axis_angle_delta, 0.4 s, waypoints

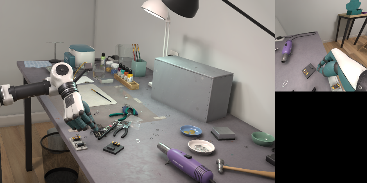R 446 -468 821, 58 -27 -77, -43 -90 0, 0, tips 15 38 125, 17 50 125, 6 43 69, -10 41 61, -21 40 56. Base. Camera 146 -1447 1313, 39 86 -33, 92 -38 8

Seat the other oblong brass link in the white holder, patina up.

position: 2.6 0.7 -1.4; rotation: 0.01 0.00 -1.00 11.8; gripper: 1.1; thumb: 0.0 -0.9 0.0; index: -0.2 1.8 0.2; middle: 0.0 0.0 0.6; ring: 0.0 -0.1 0.5; little: 0.0 -0.2 0.3
base: 0.0 0.0 0.0
